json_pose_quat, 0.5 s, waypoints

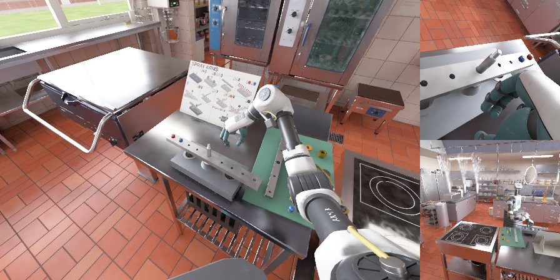R 516 -263 131, 0 1 -100, 27 96 1, 25, tips 15 27 125, 24 67 125, 6 67 126, -10 40 66, -21 39 60. Base. Head -17 44. Camera 72 -29 622, 69 -21 -69, -29 -96 0
{"arm": {"position": [0.516, -0.263, 0.131], "rotation": [0.002, 0.138, 0.990, 0.003], "gripper": 0.025, "thumb": [0.015, 0.027, 0.125], "index": [0.024, 0.067, 0.125], "middle": [0.006, 0.067, 0.126], "ring": [-0.010, 0.040, 0.066], "little": [-0.021, 0.039, 0.060]}, "base": [0.000, 0.000, 0.000], "head": [-0.299, 0.759]}

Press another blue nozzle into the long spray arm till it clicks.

{"arm": {"position": [0.456, -0.371, 0.112], "rotation": [0.002, 0.159, 0.987, 0.000], "thumb": [0.014, 0.027, 0.124], "index": [0.023, 0.067, 0.125]}, "base": [0.000, 0.000, -0.001], "head": [-0.298, 0.758]}
